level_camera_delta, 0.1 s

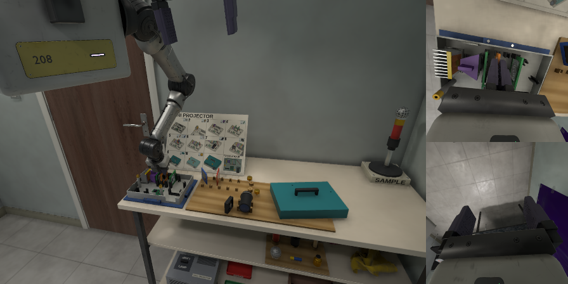R -21 -11 411, 13 99 8, 97 -11 -24, 94. L -253 562 942, 12 89 44, 97 0 -25, 2. Base. Camera 640, -2 41 91, 100 4 0

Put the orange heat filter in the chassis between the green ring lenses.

L501505500500500500498 B500500500
